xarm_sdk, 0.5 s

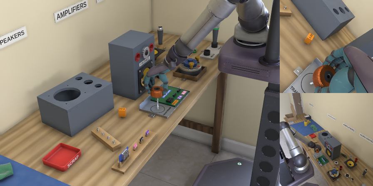R 365 266 900, 0 0 -100, 97 25 0, 48, tips 15 12 125, 21 74 125, 3 76 125, -13 70 122, -28 70 109. Base. Camera -275 1444 1691, 45 -73 -51, -86 -50 -3
arm.set_servo_cartesian([365.1, 266.4, 900.0, 180.0, -0.3, 104.7])
arm.set_gripper_position(427)
arm.move_thumb(15.5, 11.9, 124.6)
arm.move_index(21.5, 73.9, 125.5)
arm.move_middle(3.5, 76.3, 125.5)
arm.move_ring(-12.7, 69.5, 121.6)
arm.move_little(-28.0, 70.2, 109.4)
base.move(0.0, 0.0, 0.0)

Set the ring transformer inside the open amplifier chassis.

arm.set_servo_cartesian([365.8, 263.5, 886.5, 180.2, -0.2, 104.6])
arm.set_gripper_position(296)
arm.move_thumb(16.6, 41.7, 118.5)
arm.move_index(20.2, 58.4, 121.7)
arm.move_middle(4.1, 64.8, 122.7)
arm.move_ring(-12.1, 65.7, 120.7)
arm.move_little(-27.9, 70.7, 109.4)
base.move(0.0, 0.1, 0.0)
